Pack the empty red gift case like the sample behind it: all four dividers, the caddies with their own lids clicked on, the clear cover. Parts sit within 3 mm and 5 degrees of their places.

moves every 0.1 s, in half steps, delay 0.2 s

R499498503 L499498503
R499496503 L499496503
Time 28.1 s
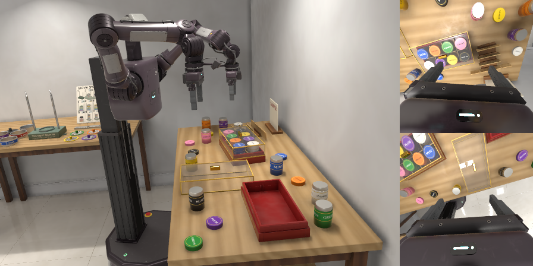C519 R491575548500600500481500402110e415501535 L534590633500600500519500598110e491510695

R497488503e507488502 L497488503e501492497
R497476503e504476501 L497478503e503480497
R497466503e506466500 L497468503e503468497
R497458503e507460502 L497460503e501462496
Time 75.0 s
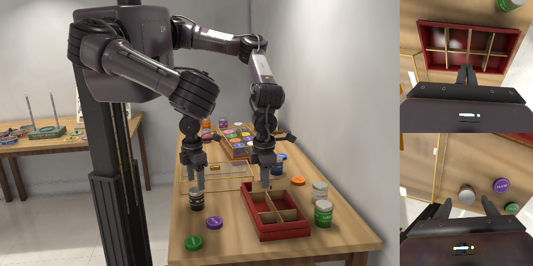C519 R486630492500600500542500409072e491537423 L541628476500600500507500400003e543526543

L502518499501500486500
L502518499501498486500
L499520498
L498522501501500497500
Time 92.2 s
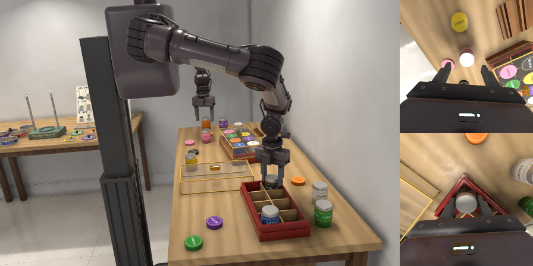C519 R553638501500600500576500435051e532528442 L497623648500600500590500457072e440504648

hold
hold
R498494498e502494502
R498470498e503480494
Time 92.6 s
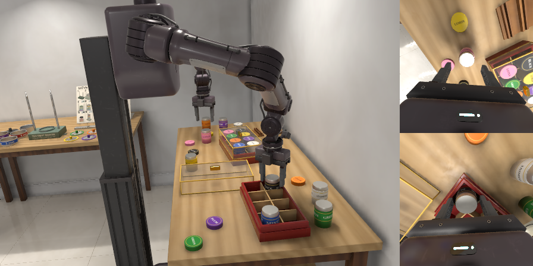C519 R553638501500600500576500435064e532528442 L498623648500600500590500457072e440504648

R506448495500500500508e505468489
R536454482e505468493
R571472467
R589490459
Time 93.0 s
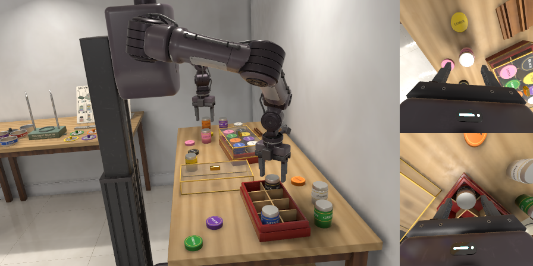C519 R553632501500600500576500435072e532524441 L498623648500600500590500457072e440504648

R592500459
R593502461
R589502461
R573502467
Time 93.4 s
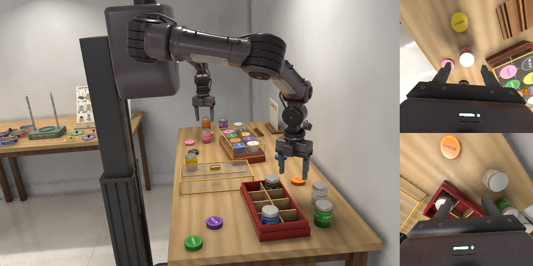C519 R571629493500600500576500435072e533521442 L498623648500600500590500457072e440505648

R552502475
R527500487
hold
hold
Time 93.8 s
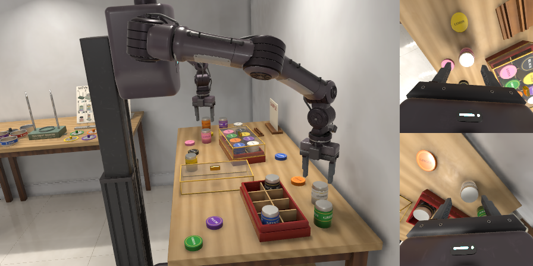C519 R588630487499600500576500435072e535523450 L498623648500600500590500457072e440504648

hold
R498520498
R498542498
R498546498
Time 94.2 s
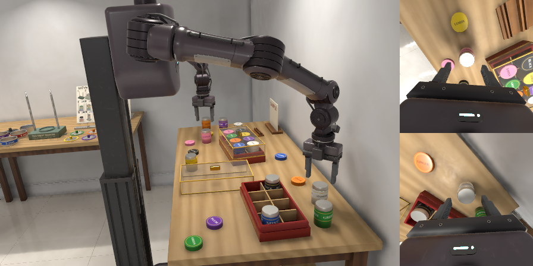C519 R589630486500600500576500435072e535523451 L497623648500600500590500457072e440504648

R498538496500500498460
R496522498502500498460
R496506498502500500460
R498498496500500500460
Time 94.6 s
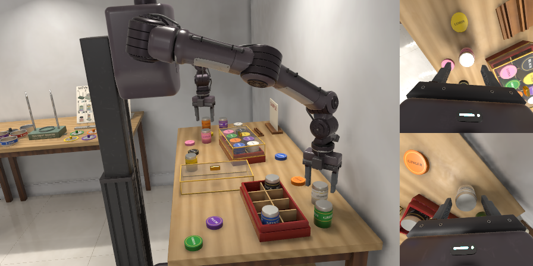C519 R589639486500600500576500435072e534529455 L498623649500600500590500457072e440504648

R498498498500500500460
R498498500500500500490
R496492498500500500490e503490506
R493462495500500500490
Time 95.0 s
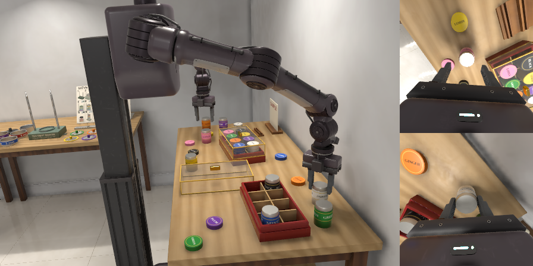C519 R589640486500600500576500435051e534530456 L497623648500600500590500457072e440504648

R489428487
R464414465
R440420439
R424442423
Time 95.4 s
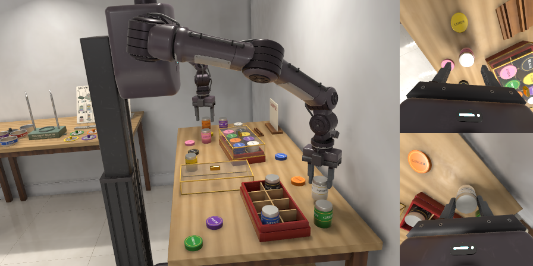C519 R588632485500600500576500435050e535524450 L498623649500600500590500457072e440504648

R414464416e454464396
R411480412
R413488414
R425494427
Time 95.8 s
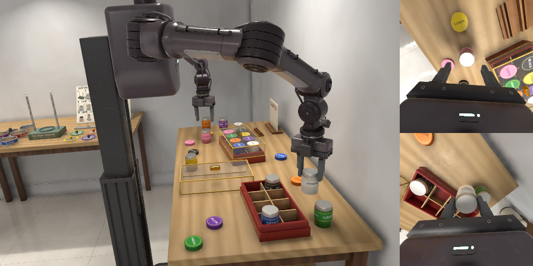C519 R573619470501600500576500435050e527513424 L497623648500600500590500457072e440504648

R442496445
R467498469
R489500489
hold
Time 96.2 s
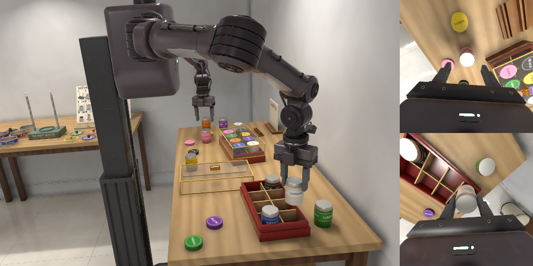C519 R557618454500600500576500435050e513511408 L497623648500600500590500457072e440504648

hold
hold
hold
R495526494 L496516496
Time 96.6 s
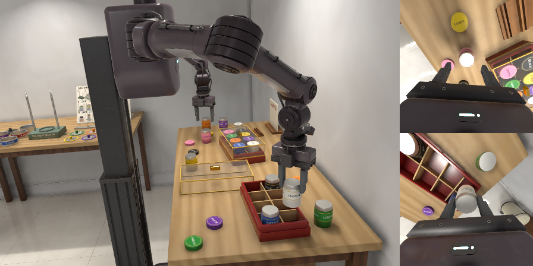C519 R556618453500600500576500435050e512511407 L498623648500600500590500457072e441504648

R495556494 L498536496
R496572496e518530520 L500544498
R498570498e518530522 L500542498
R500556500e514528519 L498540498
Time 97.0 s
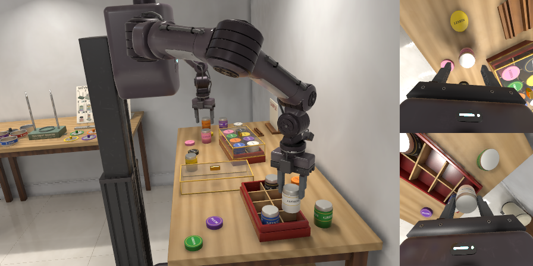C519 R556624453500600500576500435050e513514408 L497627648500600500590500457072e443505649

R498540498e509520513 L498536498
R496522498 L496532498
R498508498500500498514 L496528498500500500460
L498516498500500500460
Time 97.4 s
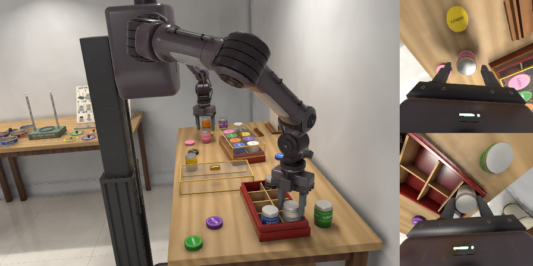C519 R556637453500600500576500435050e516519412 L498636648500600500590500457072e450508650

L500504498502500500460
hold
L498498498500500500460
L498496498500500500490
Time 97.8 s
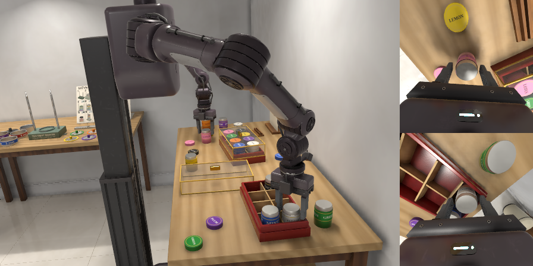C519 R556638453501600500576499435064e516520412 L498640648500600500590500457057e454509650

R498494498 L498490498500500500490
R498472498 L500460496500500500490
R504452500500500500508 L501426490
R535454505 L505402469500502500500
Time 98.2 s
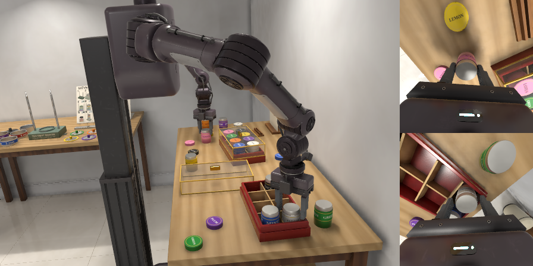C519 R556638453500600500576500435064e516520412 L497640648500600500590500457051e453509650

R565468510 L511398445
R586488514e548500556 L520418416500504500500e480500496
R592502515e551506567 L528444395500506500500e515512505
R578506513 L533470382500506500500e551516511
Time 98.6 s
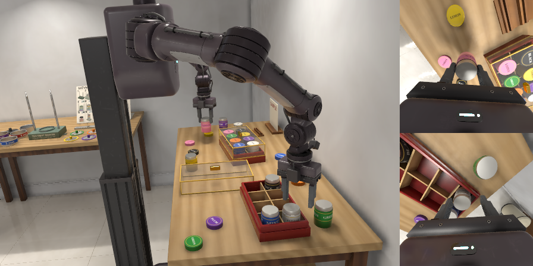C519 R563629454501600500576499435073e518516413 L499621642500600500590500456051e441504648

R553504509 L530486377498506500500
R524502504 L528494375498506500500
L526498375500506500500
L526498375500508500500
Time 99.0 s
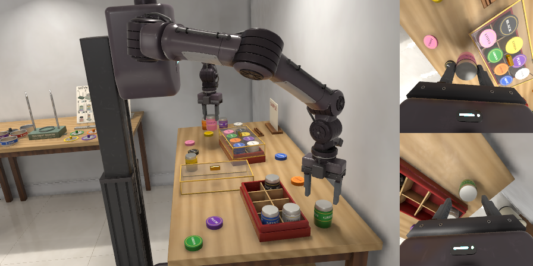C519 R580630457500600500576500435072e527518426 L506613617500600500588500452051e450507650

R498498498502500500500 L530498375500506500500e648532474
L532498374500506500500e653530457
L532498376500506500500e647530438
L530500375498506500500e637528418
